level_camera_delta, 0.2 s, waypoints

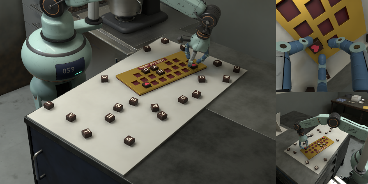R 270 990 1707, -18 96 24, 39 -15 91, 38, tips 0 -29 146, 19 11 144, -25 15 146. Base. Camera 1962, 2 56 83, 100 -3 0

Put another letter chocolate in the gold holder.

R501499500500500500502t500501501i505502502m501500501 B500500500
